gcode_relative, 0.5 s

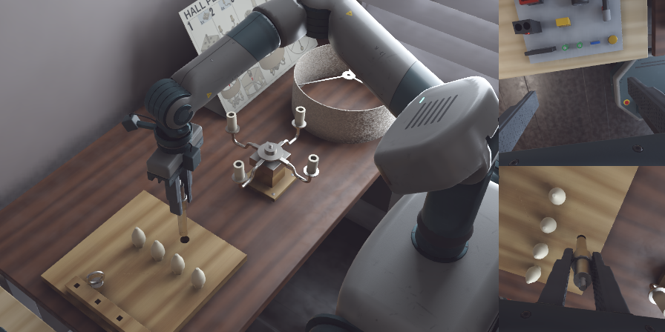R 572 -62 140, 0 0 -100, 21 -98 0, 27. L 388 489 358, 0 0 -100, 0 -100 0, 128. Base. Camera -60 542 1127, 42 -56 -71, -79 -61 0

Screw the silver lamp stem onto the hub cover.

T1 G91 G1 X-5.9 Y-54.9 Z76.6 A0.0 B0.3 C39.2 S0.4
T2 G91 G1 X-0.3 Y0.2 Z0.0
